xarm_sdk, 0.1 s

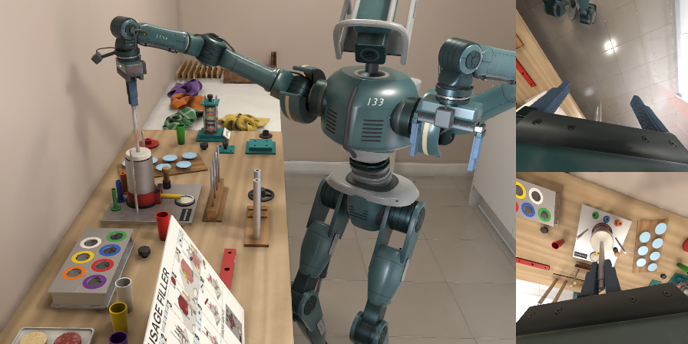R 452 -549 348, -1 1 -100, -43 -90 0, 11. L 401 337 389, 0 0 -100, 0 100 0, 110. Base. Camera 1422 610 826, -73 -53 -43, -59 81 1
right.set_servo_cartesian([452.5, -549.2, 347.7, -179.7, 0.8, -25.2])
right.set_gripper_position(88)
left.set_servo_cartesian([400.6, 337.3, 388.8, -180.0, 0.0, 180.0])
left.set_gripper_position(850)
base.move(0.0, 0.0, 0.0)

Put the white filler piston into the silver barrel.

right.set_servo_cartesian([452.5, -549.2, 343.7, -179.8, 0.7, -25.2])
right.set_gripper_position(0)
left.set_servo_cartesian([400.3, 337.6, 388.5, -180.0, 0.0, 180.0])
